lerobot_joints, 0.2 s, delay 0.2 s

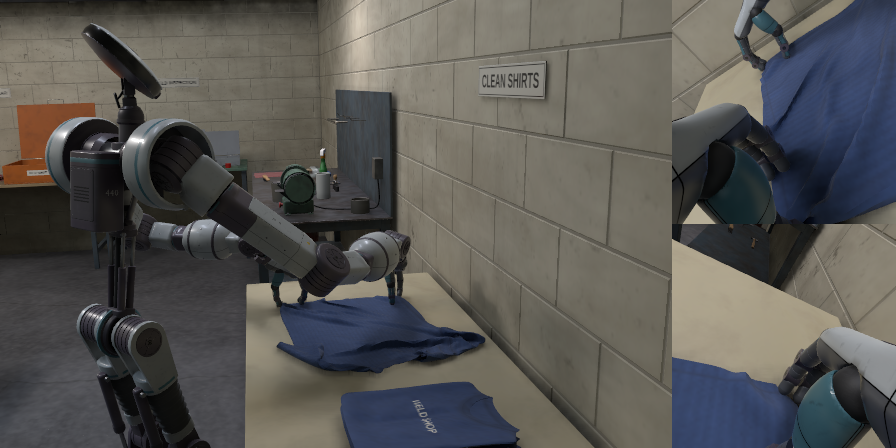R joints 43 35 -31 67 57 -54 -19, 801 -354 23, 0 1 -100, 91 42 1, 60, tips 21 18 153, 30 98 155, 6 98 154. L joints 50 30 -75 106 25 -60 41, 555 -78 25, 1 0 -100, -80 59 -1, 58, tips 22 -19 153, 30 -97 155, 6 -97 154. Torso joints 568. Base. Camera -1045 -1544 774, 77 60 -22, 61 -79 -3
{"right_j1.pos": 43.0, "right_j2.pos": 35.1, "right_j3.pos": -30.9, "right_j4.pos": 67.2, "right_j5.pos": 56.6, "right_j6.pos": -53.8, "right_j7.pos": -19.3, "right_grip.pos": 50, "right_thumb_x.pos": 21.2, "right_thumb_y.pos": 18.0, "right_thumb_z.pos": 153.3, "right_index_x.pos": 29.8, "right_index_y.pos": 98.2, "right_index_z.pos": 154.6, "right_middle_x.pos": 5.7, "right_middle_y.pos": 98.5, "right_middle_z.pos": 154.4, "left_j1.pos": 49.6, "left_j2.pos": 29.5, "left_j3.pos": -75.4, "left_j4.pos": 106.2, "left_j5.pos": 24.6, "left_j6.pos": -60.4, "left_j7.pos": 40.9, "left_grip.pos": 49, "left_thumb_x.pos": 21.6, "left_thumb_y.pos": -18.9, "left_thumb_z.pos": 153.5, "left_index_x.pos": 30.0, "left_index_y.pos": -97.1, "left_index_z.pos": 154.8, "left_middle_x.pos": 5.9, "left_middle_y.pos": -97.0, "left_middle_z.pos": 154.3, "t1.pos": 568.0, "forward.pos": 0.0, "left.pos": 0.0, "turn_left.pos": 0.0}

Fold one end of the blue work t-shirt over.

{"right_j1.pos": 42.9, "right_j2.pos": 34.9, "right_j3.pos": -30.9, "right_j4.pos": 66.7, "right_j5.pos": 56.6, "right_j6.pos": -53.4, "right_j7.pos": -19.6, "right_grip.pos": 51, "right_thumb_x.pos": 21.2, "right_thumb_y.pos": 18.5, "right_thumb_z.pos": 153.3, "right_index_x.pos": 29.8, "right_index_y.pos": 97.7, "right_index_z.pos": 154.6, "right_middle_x.pos": 5.8, "right_middle_y.pos": 98.8, "right_middle_z.pos": 154.3, "left_j1.pos": 49.3, "left_j2.pos": 29.4, "left_j3.pos": -75.5, "left_j4.pos": 105.8, "left_j5.pos": 24.3, "left_j6.pos": -60.1, "left_j7.pos": 40.8, "left_grip.pos": 48, "left_thumb_x.pos": 21.7, "left_thumb_y.pos": -19.3, "left_thumb_z.pos": 153.4, "left_index_x.pos": 30.0, "left_index_y.pos": -97.0, "left_index_z.pos": 154.8, "left_middle_x.pos": 5.9, "left_middle_y.pos": -97.1, "left_middle_z.pos": 154.3, "t1.pos": 567.9, "forward.pos": -0.2, "left.pos": 0.0, "turn_left.pos": 0.0}
